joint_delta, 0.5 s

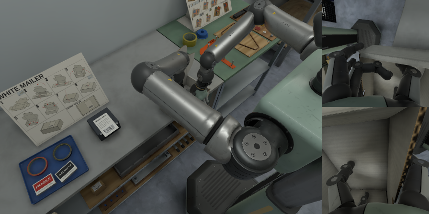R joints 91 17 -119 106 -56 -11 -11, 451 -38 13, 8 8 -99, -99 -11 -9, 102, tips 0 -61 145, 23 58 147, 0 59 146, -23 58 147. L joints 95 11 -120 91 -73 23 -11, 426 93 55, -34 14 -93, 94 7 -34, 22, tips 0 57 147, 23 -35 147, 0 18 91, -23 -58 146. Torso joints 772. Base. Camera 59 515 961, 43 -35 -83, -65 -76 -2

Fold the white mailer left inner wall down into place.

R479492493447491568481486t500526503i500500500m500500500r500500500 L490494494479491524491508t500513495i500500500m500503506r500499500 T499 B500500500
